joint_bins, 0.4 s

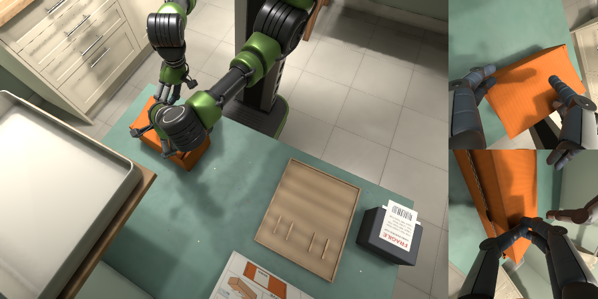R joints -27 -1 108 -1 -106 32, 512 -66 158, 67 -7 -74, 74 -7 67, 0, tips 0 0 143, 12 3 145, -12 2 146. L joints -11 26 68 57 -98 69, 604 -22 160, 12 -37 -92, -54 -80 25, 87, tips 0 52 146, 12 -52 147, -12 -53 147. Torso joints 739. Base. Camera 765 316 753, -33 -23 -91, -48 88 -5

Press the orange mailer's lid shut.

126 124 120 128 140 130 0 128 120 132 128 135 131 128 134 131 152 79 207 118 146 152 181 128 129 127 128 128 128 128 128 128 128 128 128 128
